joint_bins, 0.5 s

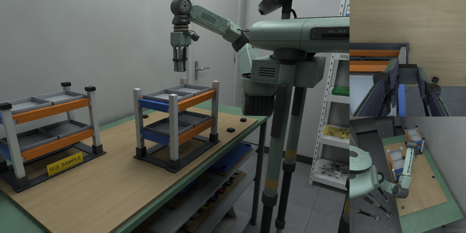R joints 61 124 -53 104 135 -110 63, 560 44 321, 0 0 -100, -1 -100 0, 26. Torso joints 612. Base. Camera -86 964 461, 57 -76 -31, -80 -59 -1

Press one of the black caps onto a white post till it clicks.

120 119 136 140 128 125 148 36 128 128 128 128
